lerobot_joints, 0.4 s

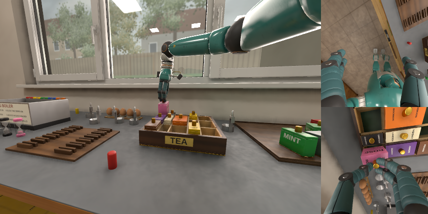R joints 91 83 -61 63 -86 88 67, 581 -519 148, 12 1 -99, -42 90 -5, 3, tips 0 -10 145, 12 12 146, -12 8 146. L joints 142 58 -76 75 -62 115 -34, 486 145 415, 0 0 -100, 0 -100 0, 126, tips 0 75 145, 12 -74 147, -12 -74 147. Torso joints 416. Base. Head -46 9. Camera 165 -67 205, 69 -71 -16, -72 -70 0
{"right_j1.pos": 91.2, "right_j2.pos": 83.4, "right_j3.pos": -60.8, "right_j4.pos": 63.2, "right_j5.pos": -85.7, "right_j6.pos": 88.2, "right_j7.pos": 67.0, "right_grip.pos": 2, "right_thumb_x.pos": 0.0, "right_thumb_y.pos": -10.0, "right_thumb_z.pos": 144.6, "right_index_x.pos": 11.5, "right_index_y.pos": 11.8, "right_index_z.pos": 146.0, "right_middle_x.pos": -11.5, "right_middle_y.pos": 7.7, "right_middle_z.pos": 146.4, "left_j1.pos": 141.7, "left_j2.pos": 57.6, "left_j3.pos": -75.6, "left_j4.pos": 75.0, "left_j5.pos": -61.5, "left_j6.pos": 115.1, "left_j7.pos": -34.0, "left_grip.pos": 100, "left_thumb_x.pos": 0.0, "left_thumb_y.pos": 75.1, "left_thumb_z.pos": 145.4, "left_index_x.pos": 11.5, "left_index_y.pos": -74.1, "left_index_z.pos": 146.5, "left_middle_x.pos": -11.5, "left_middle_y.pos": -74.1, "left_middle_z.pos": 146.5, "t1.pos": 415.9, "forward.pos": 0.0, "left.pos": 0.0, "turn_left.pos": 0.0, "pan.pos": -45.9, "tilt.pos": 9.2}

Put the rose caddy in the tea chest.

{"right_j1.pos": 89.4, "right_j2.pos": 82.9, "right_j3.pos": -60.8, "right_j4.pos": 62.6, "right_j5.pos": -84.8, "right_j6.pos": 86.8, "right_j7.pos": 66.6, "right_grip.pos": 0, "right_thumb_x.pos": 0.0, "right_thumb_y.pos": -1.6, "right_thumb_z.pos": 140.6, "right_index_x.pos": 11.5, "right_index_y.pos": 1.8, "right_index_z.pos": 142.0, "right_middle_x.pos": -11.5, "right_middle_y.pos": 3.5, "right_middle_z.pos": 144.9, "left_j1.pos": 141.7, "left_j2.pos": 57.6, "left_j3.pos": -75.5, "left_j4.pos": 75.0, "left_j5.pos": -61.5, "left_j6.pos": 115.1, "left_j7.pos": -34.0, "left_grip.pos": 100, "left_thumb_x.pos": 0.0, "left_thumb_y.pos": 75.1, "left_thumb_z.pos": 145.4, "left_index_x.pos": 11.5, "left_index_y.pos": -74.1, "left_index_z.pos": 146.5, "left_middle_x.pos": -11.5, "left_middle_y.pos": -74.1, "left_middle_z.pos": 146.5, "t1.pos": 416.0, "forward.pos": -0.1, "left.pos": 0.0, "turn_left.pos": 0.0, "pan.pos": -45.9, "tilt.pos": 9.2}
